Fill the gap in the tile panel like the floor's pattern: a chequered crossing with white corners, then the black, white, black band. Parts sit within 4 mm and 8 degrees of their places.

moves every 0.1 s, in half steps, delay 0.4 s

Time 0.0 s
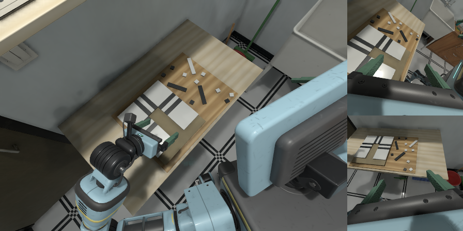C571 R607637317435565540543488589110e701649312 L491635284551567554584475452110e444646197

hold
R500496500 L500496500
R500488500e496492502 L500488500e501484496
R501476498e493482502 L501476498e502470494
R501464498e494472501 L501464498e503452487
R501454498502500501500e494462501 L500454500502500501500e507428475
R500446500e492456501 L500444500e511406466
R500444500e490452503 L500444500e513406470
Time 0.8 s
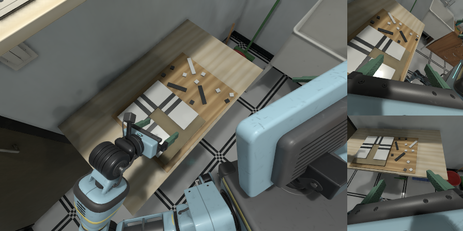C571 R607635317435565540543488589110e700648313 L491633284551567554584475452110e444644196

R500458500e496460499 L500456500e506436482
R500464497e498464496 L500464500e504450488
R498458499e498462496 L498458499e505446486
R500458500e501460493 L500458497502500501500e505444486
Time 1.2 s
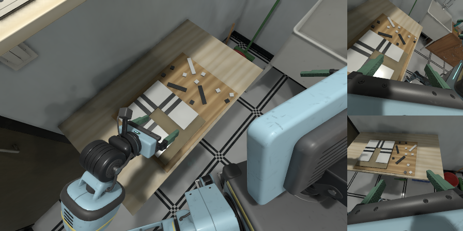C571 R607625317435564540543488589110e699640313 L491623283550567554584476452110e446629191

R501458498e503458490 L501458498e505444486
R501456498503500500500e503458490 L500456500e507440488
R500458500e503460490 L500458500e507442488
R500462500e503464487 L501462498e507446488
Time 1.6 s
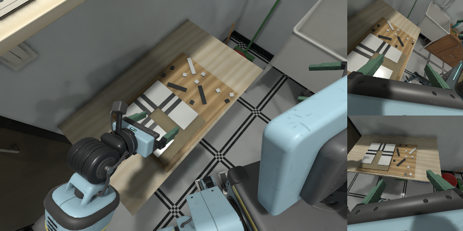C571 R607615317435564540543488589110e698632312 L491613283550567554584476451110e447615188

R501458498e504460485 L501458498503500500500e508438483
R501454498e504456482 L498454499e511430483
R501456498e506456479 L498456499e509428485
R500458500e506456476 L500458500e512422484
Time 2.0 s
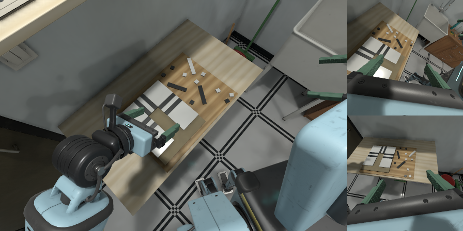C571 R607605316435564541543487589110e698621310 L491603283550567555584477451110e449599184

R499460502e507458475 L500458500e514418485
R499468502e506464472 L499466502497500500500e515420487
R499480504497500500500e509472469 L499480504e515428491
R498492506e504486478 L498494506497498500500e510450497
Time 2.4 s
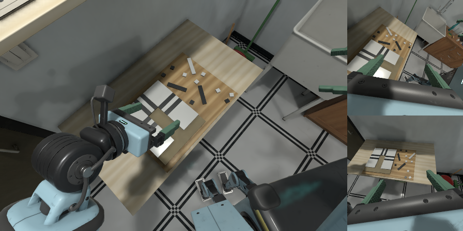C571 R607596316435564541543487589110e699613307 L491595283551566555584477451110e451588182

R498504506497500498500 L498504506e505478504
L499508504498500499500
R500498500500500500500 L499498502
hold
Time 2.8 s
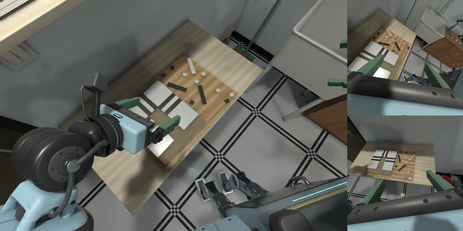C571 R607590317435564540543488589110e701605301 L491588283551567554584476451110e454570179

hold
B500500502
B502501510
B505502523
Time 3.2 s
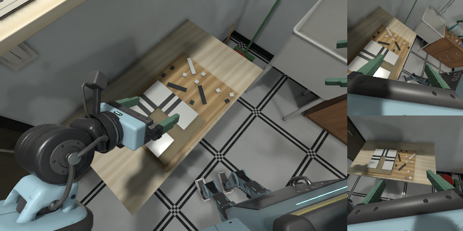C571 R607592318435565539543489590110e700605300 L491590284551567554584475452110e454568179

B509503537
B512503550
B514504561
B515505568
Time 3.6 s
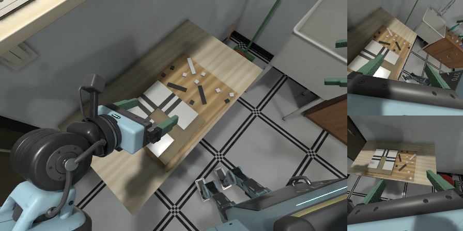C571 R604591318434565538541488590110e699605301 L489589282550567555585475453110e455568178

B516506573
B517506573
B516506571
B515505566
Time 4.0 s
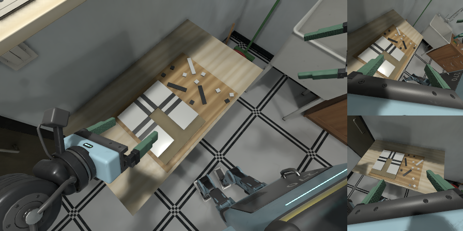C571 R581591324429565525524488596110e676605326 L474589268539567563592475470110e460568157

B513504558
B510504547
B507503534
B504501520
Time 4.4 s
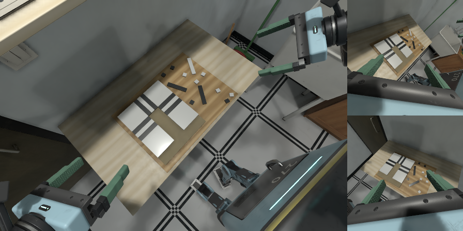C571 R555591325425565511505488599110e653605343 L461589250526567569596475488110e467568141

hold
hold
hold
hold
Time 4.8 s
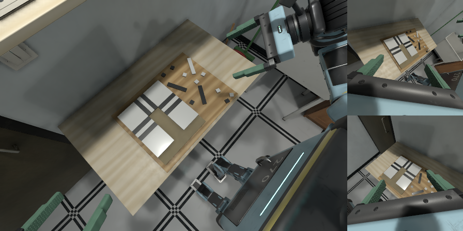C571 R538591323424565502492488599110e630605354 L455589236517567572597475500110e476568127

hold
hold
hold
hold
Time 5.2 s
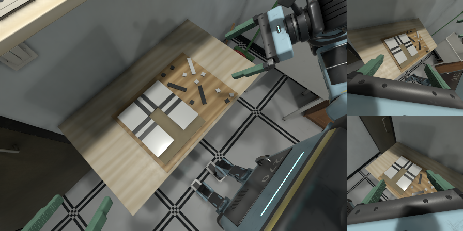C571 R539591323424565501492488599110e628605355 L456589235517567572597475501110e477568126

hold
R511512506503500500460
R526526515504498498460
R545544527507498498460
R560558534508498496460
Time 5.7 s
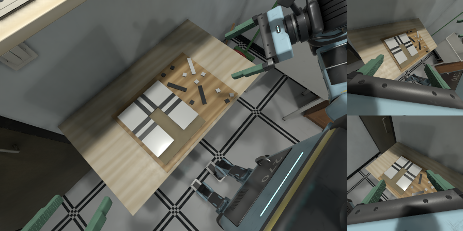C571 R538591323424565501492488599110e628605355 L455589235517567572597475501110e477568126

R566566536503498492460
R566568536499498489470
R559566531493498489500
R552562525491498493500e611384416 Le500500500
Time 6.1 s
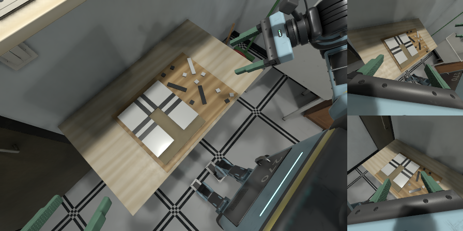C571 R547600328425566503490484598066e646608351 L455589235517567572597475501110e477568126

R546558523486502499500e582386417
R542556525482506506500
R537556524482510514500
R533554523481514521500
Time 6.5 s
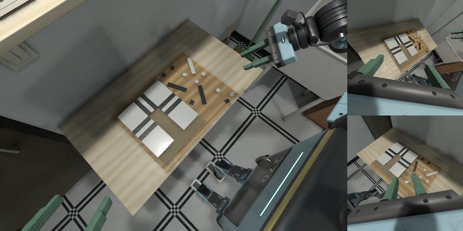C571 R559613334430571500488488598036e668599340 L455589235517567572597475501110e477568126

R530552521483516522500
R525554520486516522500
R519556518488514521500
R513560515492514519500
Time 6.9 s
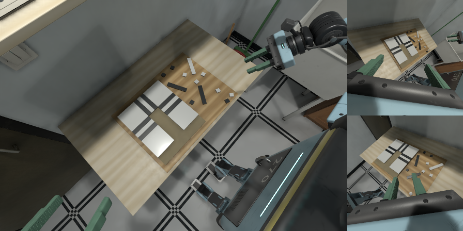C571 R567625339425566495493500600036e682580325 L455589235517567572597475501110e477568126

R509564515496510515500
R505568516497508510500
R498574519501500506500
R492584519504494501500
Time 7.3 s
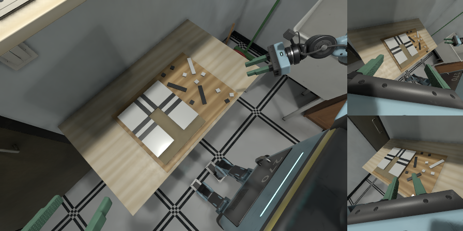C571 R572638343414551499506511599036e687584319 L455589235517567572597475501110e477568126

R484596521509482495500
R477604520513468487500
R470602519514458483500
R468596518515454481500
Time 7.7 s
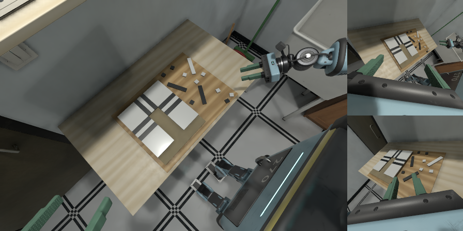C571 R572652347411546500507512599036e687592321 L455589235517567572597475501110e477568126

R472582516513456480500
R476568512512462481500
R483548509508472486500e438508538
R489532504505480491500
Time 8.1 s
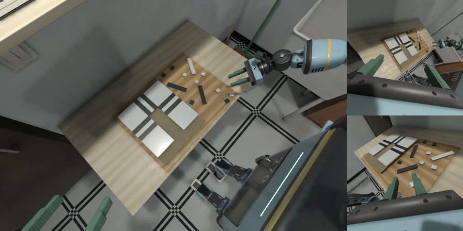C571 R567673351418554483483504598036e675601334 L455589235516567572597475501110e477568126

R495514504502490494500
R499506502
hold
R500500500
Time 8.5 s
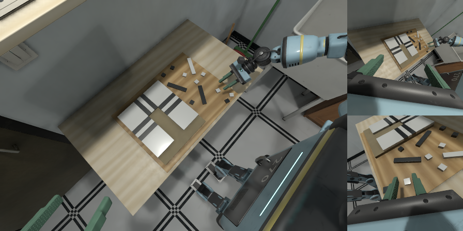C571 R562686353431565468458500591036e658605346 L455589235516567572597475501110e477568126

hold
hold
R495524494
R489546489
R487548487
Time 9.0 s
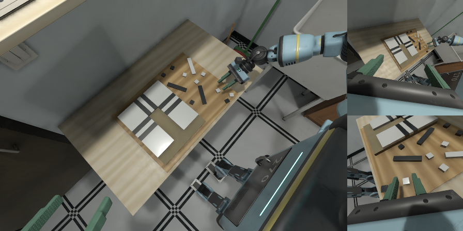C571 R562688353433566466455500589036e655605347 L455589235517567572597475501110e477568126

R489534494
R494520498
R498510499500500500478
hold
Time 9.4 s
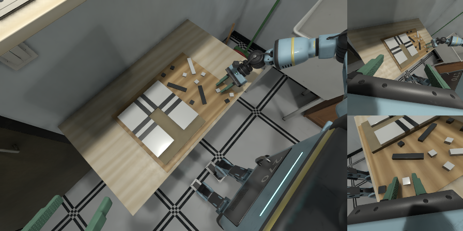C571 R561694352433566466455501589036e653607348 L455589235517567572597475501110e477568126

hold
hold
R498498499
R498484499500500500492
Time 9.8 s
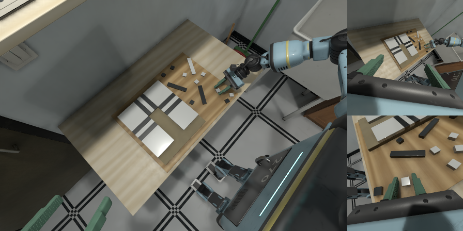C571 R559698351433566466455501589027e650610349 L455589235516567572597475501110e477568126

R494468498
R468460485500496500500
R438462472500492500500
R414468461500490500500
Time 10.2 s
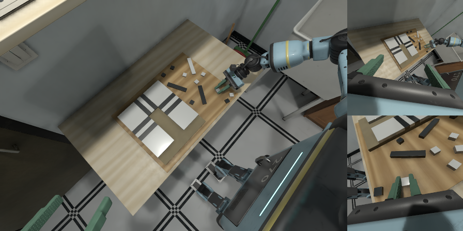C571 R559697351433566466455501589021e650609349 L455589235517567572597475501110e477568126

R400474453500488500500e416488526
R394478451500488500500
R393480452500488500500
R394486451500488500500
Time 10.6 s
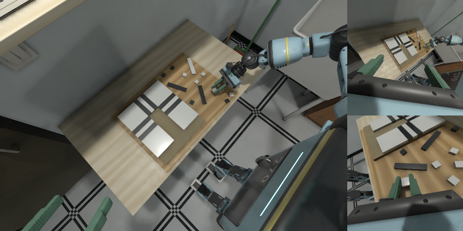C571 R548689346435566463451501587021e644607352 L455589235516567572597475501110e477568126

R393490452500488500500
R392496449500488500500
R392504449500488500500e389510487
R394506451502488501500e388514478
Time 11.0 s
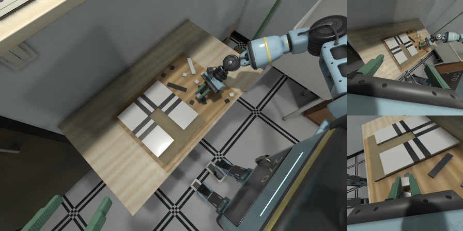C571 R528685336438566457444501583021e628605355 L455589235516567572597475501110e477568126

R396510452502488501500e392522469
R400512453500488500500
R405512456500490500500
R418512462500492500500
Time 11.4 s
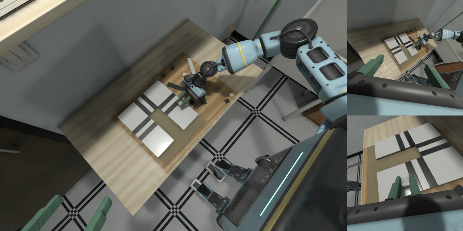C571 R504685325443566452436501577021e604607354 L455589235516567572597475501110e477568126

R435512470500494503500
R455508480500496503500
R473506486500496500500
R485502493
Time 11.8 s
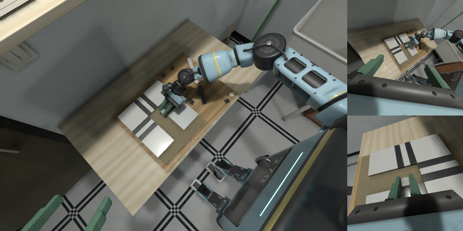C571 R481688314448566446429501571021e578614343 L455589235516567572597475501110e477568126

hold
R499500502
hold
hold
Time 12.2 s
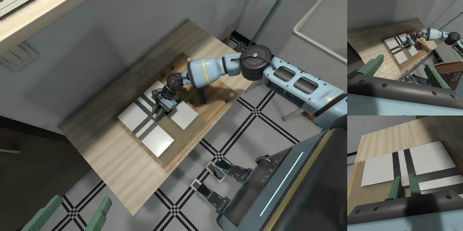C571 R474689310449566445427501568021e572618338 L455589235516567572597475501110e477568126

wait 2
R497510498501500498500
R495518494
R495524494
R496524499
R494518501
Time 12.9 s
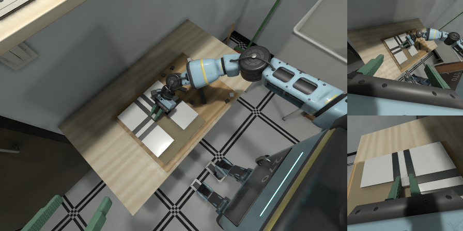C571 R474689310449566445427501568021e571618337 L455589235517567572597475501110e477568126

R493508502
R494502501
R496500499502500501510
R497500498500500500506
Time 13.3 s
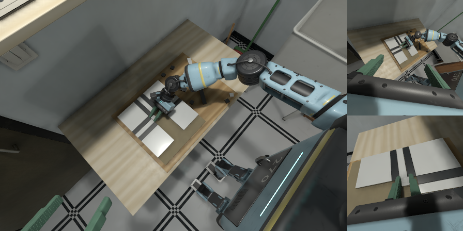C571 R473694310449567445427501568021e569621334 L455589235517567572597475501110e477568126

R500496500500500500500
R504484501
R515470504500502500509
R546468513500506500500
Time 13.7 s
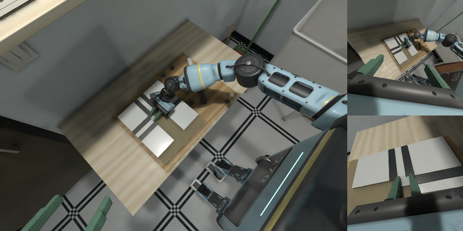C571 R472695310449567445427500568029e568622333 L455589235516567572597475501110e477568126

R582476521500508500500e578450563
R608480528500510500500
R618480531500510500500
R622484529500510500500
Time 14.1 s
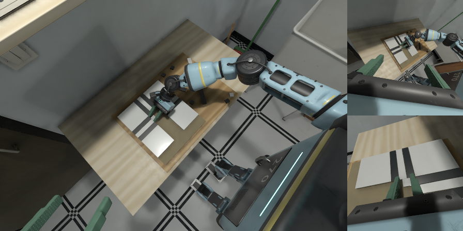C571 R473692310449567446427500569032e570619336 L455589235517567572597475501110e477568126

R622486529500510500500
R622490529500510497500
R621496531500510497500
R621502531500512500500
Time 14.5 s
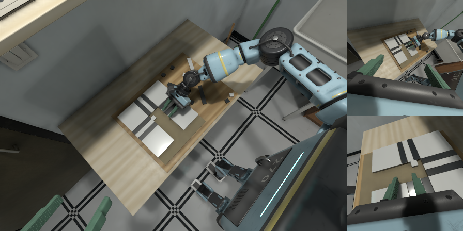C571 R494687316445567450433500574036e590609349 L455589235517567572597475501110e477568126

R622508532500512500500e621490495
R622512529498510499500e622500483
R619514529498510499500e629514471
R618516531500512500500e626522459
